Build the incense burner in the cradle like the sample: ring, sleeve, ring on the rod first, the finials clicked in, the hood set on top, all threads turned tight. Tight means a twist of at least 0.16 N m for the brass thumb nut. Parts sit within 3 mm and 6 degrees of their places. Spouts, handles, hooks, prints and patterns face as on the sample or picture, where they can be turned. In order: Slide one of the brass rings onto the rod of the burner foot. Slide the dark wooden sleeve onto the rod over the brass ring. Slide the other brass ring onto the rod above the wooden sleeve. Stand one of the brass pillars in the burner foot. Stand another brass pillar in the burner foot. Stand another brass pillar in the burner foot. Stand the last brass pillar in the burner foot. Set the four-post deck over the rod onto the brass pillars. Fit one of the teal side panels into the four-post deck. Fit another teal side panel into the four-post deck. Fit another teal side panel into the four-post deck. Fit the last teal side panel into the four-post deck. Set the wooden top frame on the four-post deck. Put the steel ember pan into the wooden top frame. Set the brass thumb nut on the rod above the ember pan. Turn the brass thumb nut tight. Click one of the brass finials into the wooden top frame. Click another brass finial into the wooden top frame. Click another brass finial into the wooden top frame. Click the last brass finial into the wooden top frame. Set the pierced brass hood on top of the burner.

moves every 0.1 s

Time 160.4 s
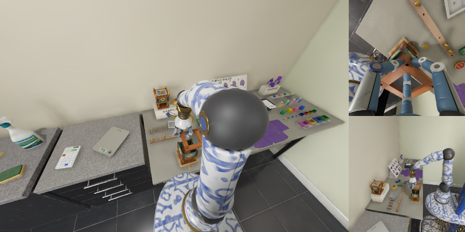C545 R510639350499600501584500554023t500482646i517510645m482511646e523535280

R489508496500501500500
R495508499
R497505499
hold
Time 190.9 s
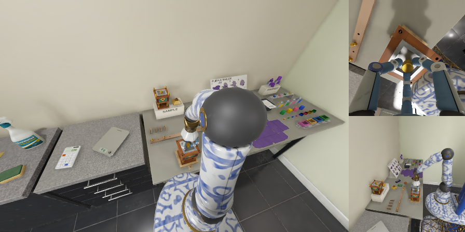C545 R520653342500600499538500407026t500480647i519511646m481511646e523535282

R500500500500501500500m498501500
Rt500496500
R500499499500497500500
R500500499500483500500m499501500
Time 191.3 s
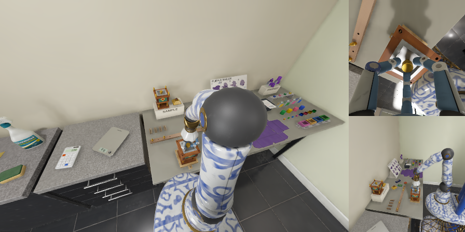C545 R520653341500600500541500409031t500476647i521512646m480512646e523535282

R501500499501468500500
R501500499501454501500
R500499499501446501500
R500500500500442500500
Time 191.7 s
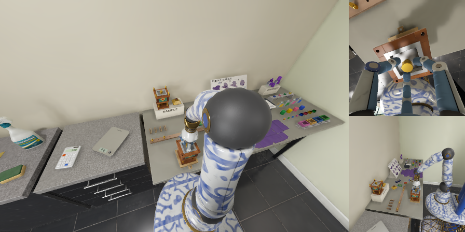C545 R520653341499600501589501455032t500476647i521512646m479512646e524535281

R500500500500442500500
R500500500500442500500
R500500500501442501500
R500500500501442501500
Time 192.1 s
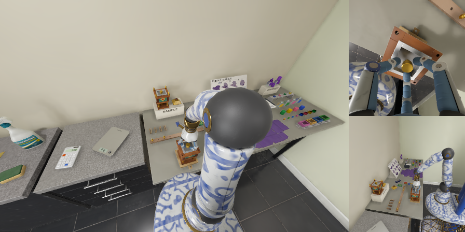C545 R520653341499600501593500536032t500476647i521512646m479512646e524535281

R500500500500442500500
R500500500500442500500
R500500500500442500500
R500499500500442500500
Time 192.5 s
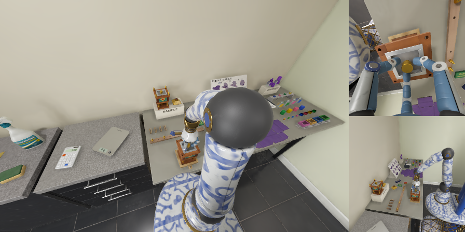C545 R520653341500600500536500593032t500476647i521512646m479512646e525535281

R500499500500441500500
R500500500500441501500
R500500500500442501500
R500500501501441500500
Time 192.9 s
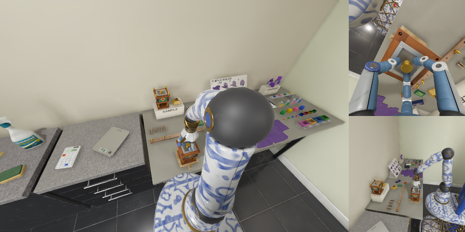C545 R520653341499600500454500589032t500476647i521512646m479512646e525535281

R500500501501441500500
R500500500500442500500
R500500500500442500500
R500500500500442500500
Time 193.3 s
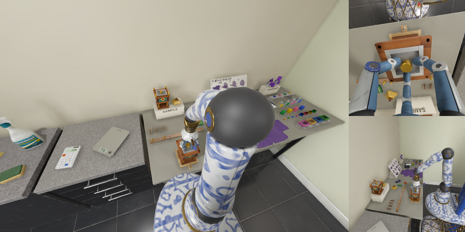C545 R520653341500600500403500525032t500476647i521512646m479512646e525535281

R500500500500442500500
R500499500500442500500
R500499500501443501500t500503500i498499500m502499500
R500500500501445501500t500505500i496498500m504498500
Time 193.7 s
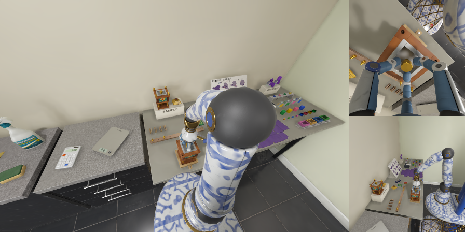C545 R520653341499600501416500445030t500477647i520511646m479512646e526535281

R500500500500448500500t500505500
R500500500500456500500t500505500i496498500m504497500
R500500500500467500500t500500499i496498500m504497500
R500500500500482500500t500499500i501500500m504497500
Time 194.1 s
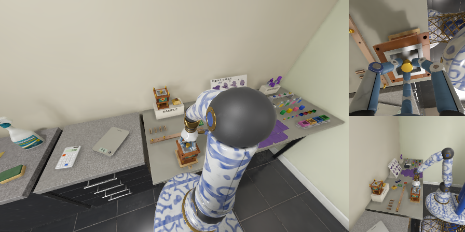C545 R520653341500600500459500409023t500480647i517510647m483509647e526535282

Rt500502499i499499499m501500499
R500500500t500509497i493495496m507497496
Rt500512495i487492493m512494493
R500500500500502500500i487492494m512493494
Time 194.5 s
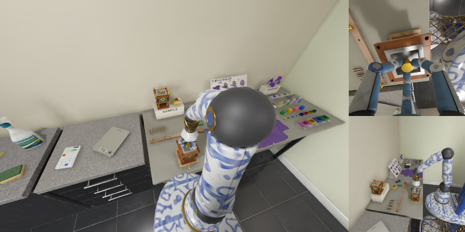C545 R520653341500600500461500408021t500481646i516510646m485509646e526535282

R500500500500516500500
R500500500500532499500t500510496
R500500500500545499500
R500500500500552500500t500512495i486492493m513492493
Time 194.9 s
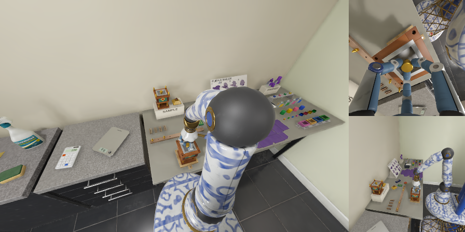C545 R520653341500600500422500437020t500481646i516510646m485509646e526535282

R500500499500556500500t500513494i484491491m514491492
R500500499500558500500t500515493i482490490m516490491
R500500500500558500500
R500500500500557500500
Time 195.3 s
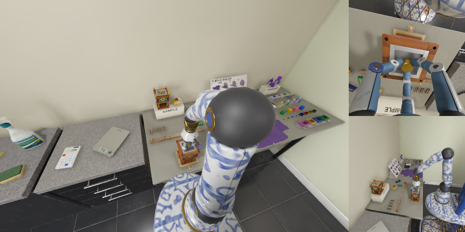C545 R520654341500600500401500515020t500482646i516510646m485509646e525535282

R500500500500557500500i482491490
R499500500500557500500
R499500500500557500500
R500500500499557500500
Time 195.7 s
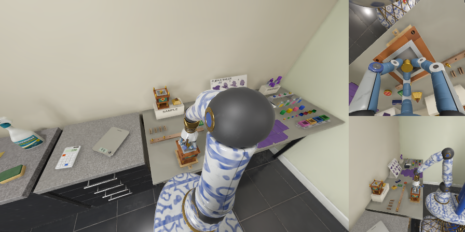C545 R520654341500600501443500582020t500482646i516510646m485508646e525535281

R500500500499558500500
R500500500500557500500e495500499
R500500500500556500500
R499500500500557500500
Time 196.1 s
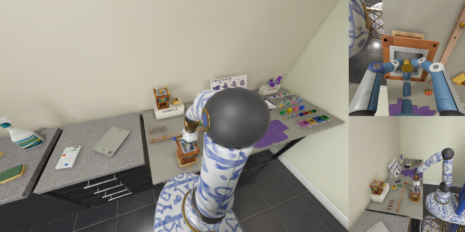C545 R520654341500600500521500598020t500482646i516510646m485509646e524535282

R500500500500558499500
R500500500500557499500
R500500500500557500500
R500500500500557500500
